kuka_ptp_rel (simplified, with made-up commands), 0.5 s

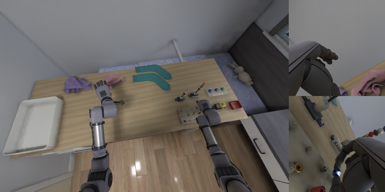R joints -4 23 76 5 -25 -7, 470 -507 822, 18 -39 -91, 98 15 13, 5, tips 15 31 108, 22 58 109, 5 44 63, -12 42 56, -28 39 52. L joints 6 -2 104 151 43 -158, 606 209 1017, 52 24 -82, -80 -21 -57, 96, tips 15 12 123, 26 -105 124, 5 -106 125, -16 -106 122, -40 -102 103. Torso joints 581. Base. Camera 221 -7 1673, 43 -5 -90, -12 -99 0

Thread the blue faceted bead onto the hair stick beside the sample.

R: PTP_REL {A1 1.49, A2 2.79, A3 12.63, A4 3.56, A5 -21.72, A6 25.10}
R: GRIP(0.0)
L: PTP_REL {A1 -0.04, A2 0.05, A3 0.05, A4 0.04, A5 0.03, A6 -0.01}
